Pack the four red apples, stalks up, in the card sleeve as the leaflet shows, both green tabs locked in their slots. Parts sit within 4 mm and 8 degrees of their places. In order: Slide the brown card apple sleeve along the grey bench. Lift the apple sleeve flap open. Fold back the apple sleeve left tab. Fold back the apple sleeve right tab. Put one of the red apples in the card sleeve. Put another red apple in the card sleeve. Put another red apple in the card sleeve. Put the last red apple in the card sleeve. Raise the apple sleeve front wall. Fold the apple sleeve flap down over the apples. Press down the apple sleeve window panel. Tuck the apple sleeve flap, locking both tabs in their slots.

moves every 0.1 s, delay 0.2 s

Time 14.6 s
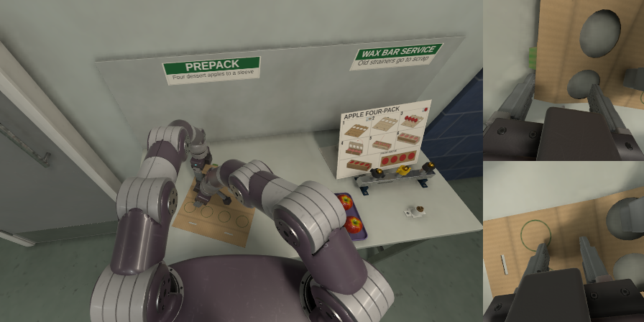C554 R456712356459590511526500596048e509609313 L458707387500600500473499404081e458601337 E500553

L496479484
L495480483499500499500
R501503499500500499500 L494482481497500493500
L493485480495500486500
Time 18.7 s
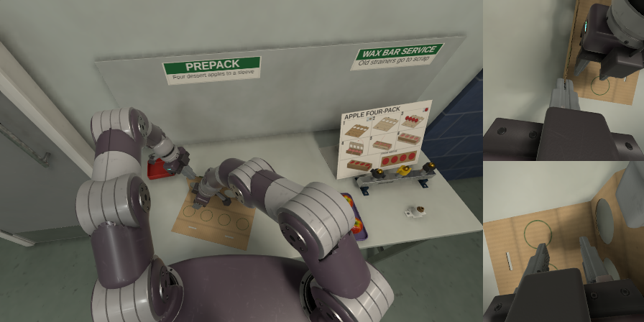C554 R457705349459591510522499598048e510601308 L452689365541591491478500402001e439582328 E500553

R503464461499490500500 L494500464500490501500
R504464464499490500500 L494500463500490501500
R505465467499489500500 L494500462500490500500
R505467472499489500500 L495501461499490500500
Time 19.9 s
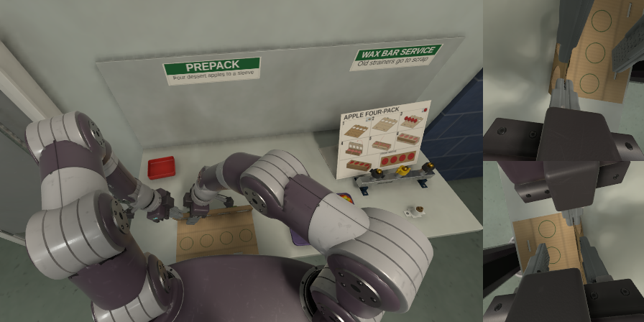C554 R458680326458591494485500599048e516577295 L447690327542591506514500401001e430570309 E500553

hold
hold
R501500499
hold
R498504497
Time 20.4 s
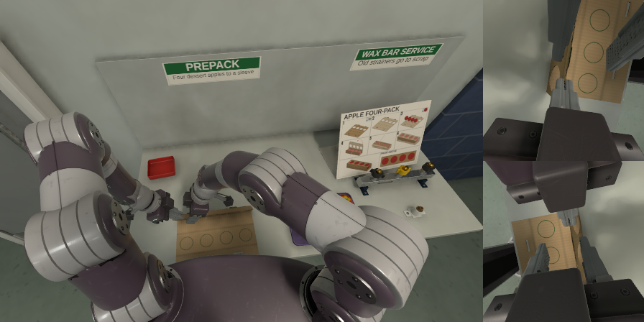C554 R458680326458591494485500599048e515578296 L447690327542591506514500401001e430570309 E500553

R495507495
R496507495
R499505496
R502503495
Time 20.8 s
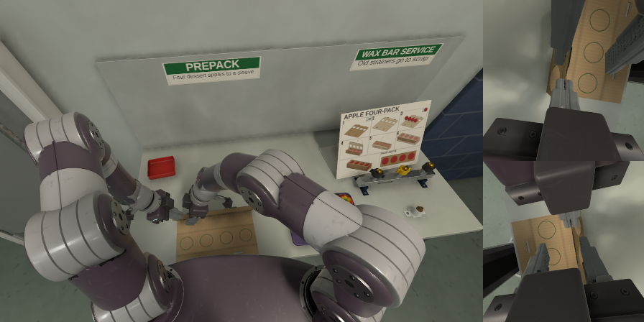C554 R456682325458591494485500599048e514579295 L447690327542591506514500401001e430570309 E500553

R502501493
R502499492
R502499493 L501500500
R502500492 L501500501500499500500
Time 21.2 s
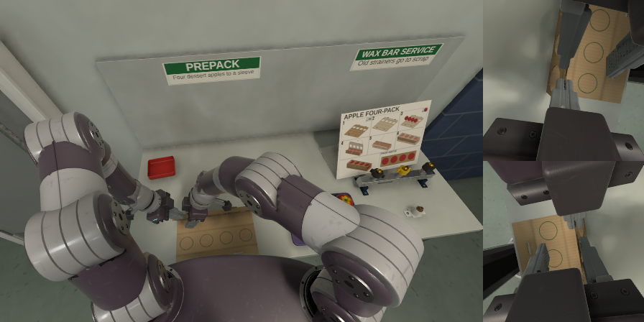C554 R456684323458591494485500599049e514580294 L447690327542591505513500401001e430571309 E500553

R502501492
R502501493
R502501495
hold
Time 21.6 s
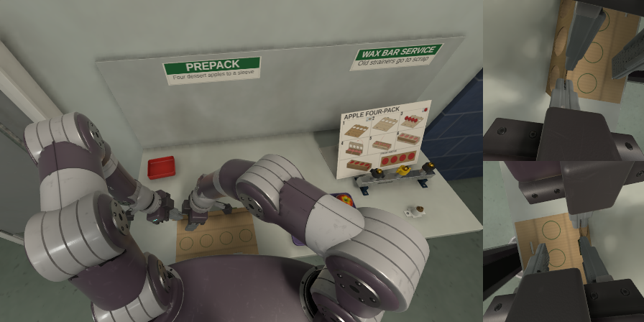C554 R457684320458591494485499599048e514579293 L447690327542591506514500401001e430571310 E500553

R501500498
hold
hold
hold
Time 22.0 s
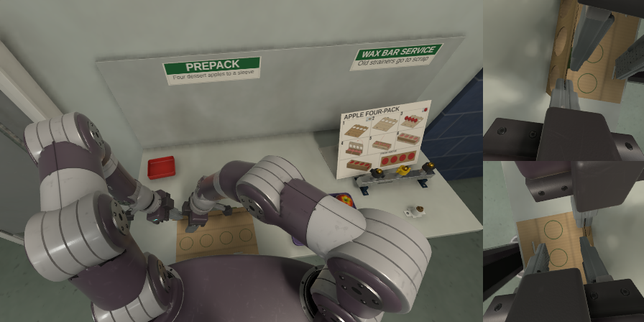C554 R457684320458591494485499599048e514579293 L447690327542591506514500401001e430571309 E500553

R501500497
R501501496
R501503497
R501504498
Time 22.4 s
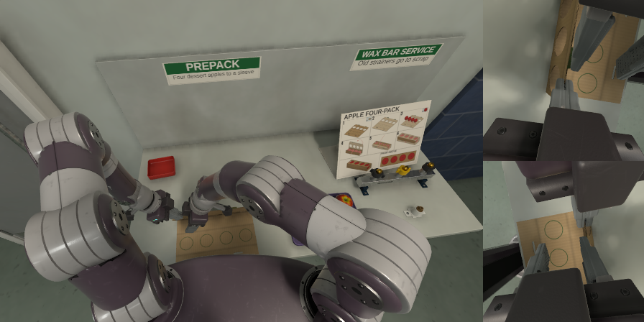C554 R457684319458591494485499599048e514579293 L447690327542591506514500401001e430571309 E500553

R501504499
R501504500
R501504501
R501505503
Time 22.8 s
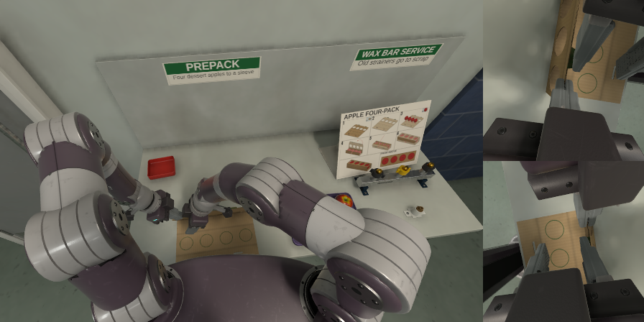C554 R457686319458591494485499599048e514581293 L447691327542591506514500401001e430571310 E500553

R500503504
R500502503
R500500502
R501499500
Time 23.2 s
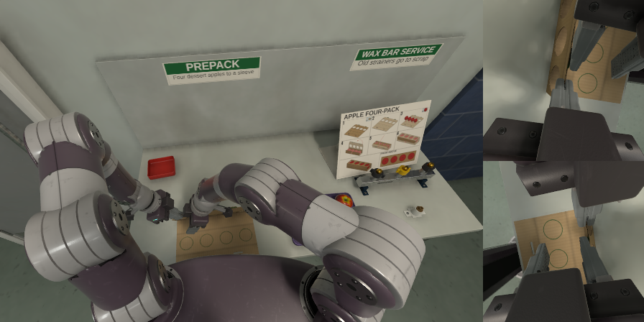C554 R457688320458591494485500599048e514582294 L447690327542591506514500401001e430570309 E500553

R501498495
R502496491
R502492492
R502489495
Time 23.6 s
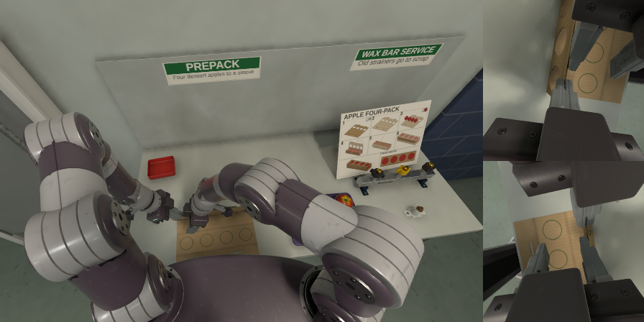C554 R457687319458591494485500599048e514581293 L447690327542591506514500401001e430570309 E500553

R501485498
R503484501
R517489507
R533495511
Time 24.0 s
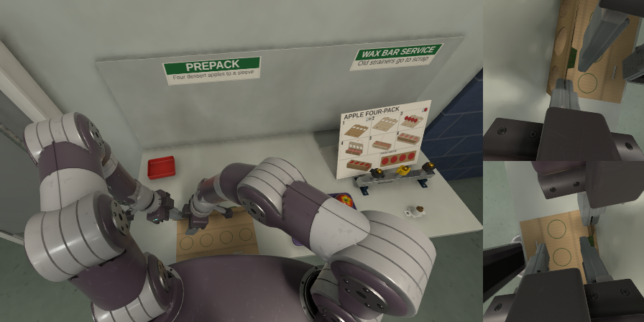C554 R457682318458591494485500599048e516577291 L447690327542591506514500401001e430570309 E500553

R542498513
R544499514
R543499514
R543500513
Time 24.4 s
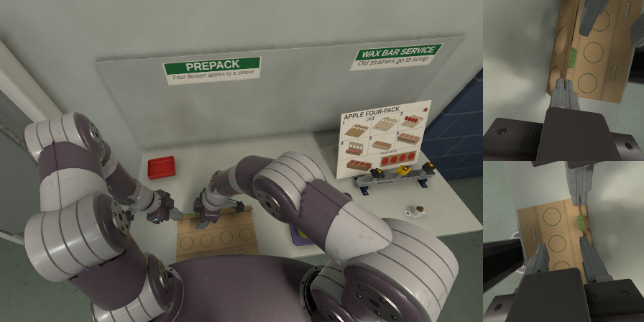C554 R471680323458590494485500599048e525575292 L446690327542591506514500401001e430570309 E500553

R543500514
R540499513
R526500508499500499500
R510500502
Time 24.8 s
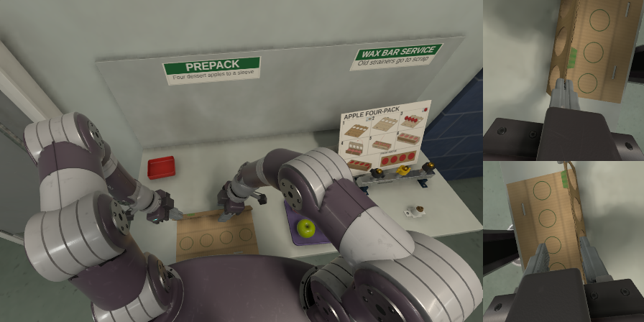C554 R488680329458590494485499599048e534574294 L446690327542591506514500401001e430570309 E500553

hold
hold
R501500499
hold
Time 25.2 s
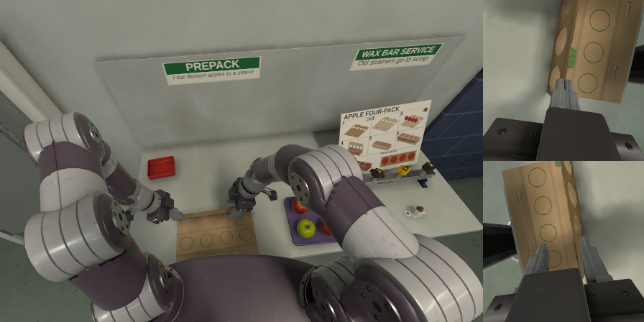C554 R493680331458591493485500599048e535574295 L446690327542591506514500401001e430570309 E500553

R501504499
R501507498
R501508497
R501505497e498502502
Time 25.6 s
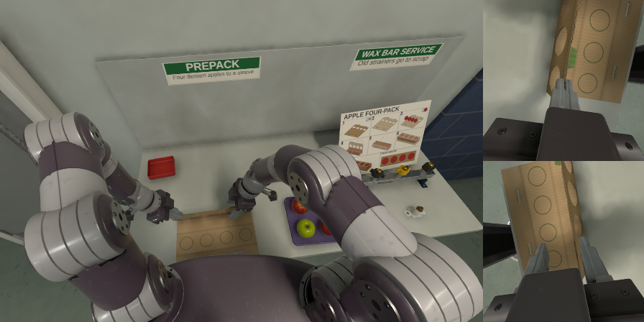C554 R493682330459591493485500599048e534575295 L446690327542591506514500401001e430570309 E500553

R501503495e498498502 Le500501501
R502500492e499496500 Le500501500
R502499492
R502499492
